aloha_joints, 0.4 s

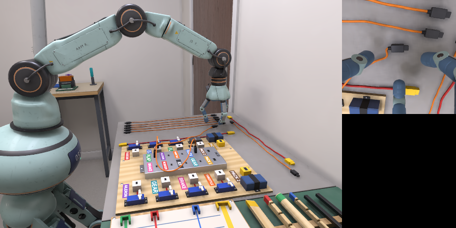R joints -1 50 61 0 60 23, 632 13 43, 1 0 -100, 93 -38 0, 55, tips 0 -45 147, 35 20 147, -18 11 147. Torso joints 270. Base. Camera 302 -831 367, 15 94 -31, 98 -17 -4
[-0.019, 0.871, 1.070, 0.000, 1.052, 0.404, 0.39, 0.000, -0.045, 0.147, 0.035, 0.020, 0.147, -0.018, 0.011, 0.147, 0.270, 0.000, 0.000, 0.000]

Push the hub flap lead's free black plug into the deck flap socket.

[-0.019, 0.872, 1.069, 0.001, 1.053, 0.403, 0.19, 0.000, -0.013, 0.147, 0.032, 0.019, 0.147, -0.011, 0.007, 0.147, 0.270, 0.000, 0.000, 0.000]
